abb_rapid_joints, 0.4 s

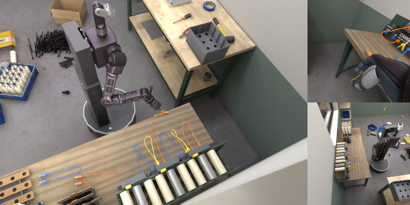R joints -30 11 37 129 14 -74 45, 259 -397 747, 17 16 -97, 47 -88 -6, 21, tips 12 22 104, 20 56 105, 5 56 105, -8 34 55, -18 33 50. Torso joints 630. Base. Camera -258 -1017 2232, 30 39 -87, 86 -50 8
MoveAbsJ [-30.1,11.0,37.4,128.7,13.5,-74.3,45.0], vmax, fine, tool0;
g_MoveTo 21.2;
Set_thumb [12.5,22.4,104.4];
Set_index [19.6,56.2,105.0];
Set_middle [5.2,56.3,104.9];
Set_ring [-8.4,33.8,55.1];
Set_little [-17.9,32.9,50.1];
Set_torso [629.7];
Set_base [0.0,0.0,0.0];

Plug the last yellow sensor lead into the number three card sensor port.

MoveAbsJ [-31.3,14.6,29.4,127.6,4.7,-75.7,37.5], vmax, fine, tool0;
g_MoveTo 20.9;
Set_thumb [12.6,22.4,104.4];
Set_ring [-8.5,34.0,55.2];
Set_little [-17.7,32.9,50.1];
